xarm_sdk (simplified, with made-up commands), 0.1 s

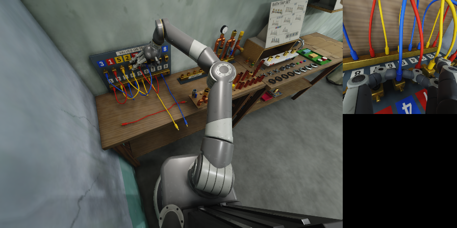R 772 238 174, 15 47 -87, -30 86 41, 8, tips 0 -18 156, 30 97 176, 0 13 158, -30 102 174. Base. Camera 7 147 691, 56 -6 -83, -11 -99 0
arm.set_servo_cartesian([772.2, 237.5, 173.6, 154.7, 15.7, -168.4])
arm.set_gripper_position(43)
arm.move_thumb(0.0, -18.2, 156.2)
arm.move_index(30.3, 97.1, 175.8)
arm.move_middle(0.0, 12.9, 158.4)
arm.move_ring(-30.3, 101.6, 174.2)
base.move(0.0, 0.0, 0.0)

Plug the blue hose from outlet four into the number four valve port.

arm.set_servo_cartesian([777.5, 239.8, 173.5, 155.1, 15.6, -168.0])
arm.set_gripper_position(0)
arm.move_thumb(0.0, -15.2, 155.2)
arm.move_index(30.3, 97.4, 175.6)
arm.move_middle(0.0, 7.9, 156.4)
arm.move_ring(-30.3, 103.6, 173.2)
base.move(-0.1, 0.0, 0.0)
